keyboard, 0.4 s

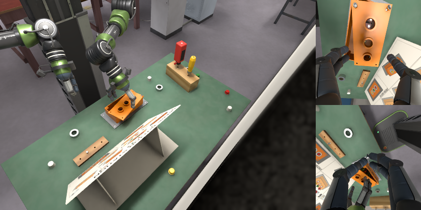R -317 590 508, 9 99 -9, -38 12 92, 3, tips 0 -10 145, 12 10 146, -12 9 145. L -120 649 513, 5 100 -7, 86 -8 -50, 90, tips 0 54 145, 12 -53 147, -12 -53 147. Base. Camera 1604, 5 79 61, 100 -6 0

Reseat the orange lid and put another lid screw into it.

R> x2 L> d1 f31 l1
